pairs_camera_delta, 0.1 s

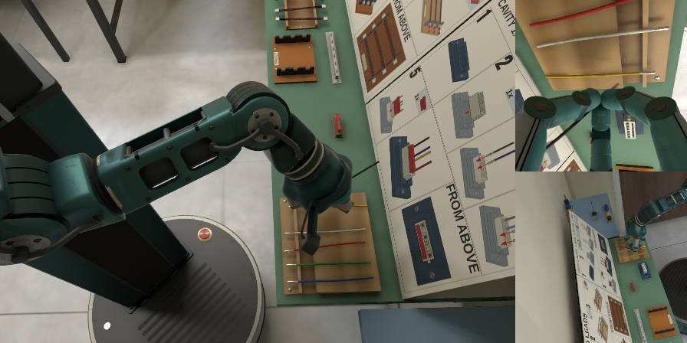R 105 39 611, 23 28 93, -78 -52 35, 2, tips 0 -10 152, 8 4 151, -8 5 152. Base. Camera 1409, -5 -47 -88

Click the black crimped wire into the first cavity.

position x=+7 y=-8 z=+0 rotation rx=+0.8 ry=+4.6 rz=-7.0 grip=-2 thumb thumb_x=+0 thumb_y=+1 thumb_z=-1 index index_x=-1 index_y=+0 index_z=-1 middle middle_x=+3 middle_y=-2 middle_z=-1 | base forward=+0 left=+0 turn_left=+0.0
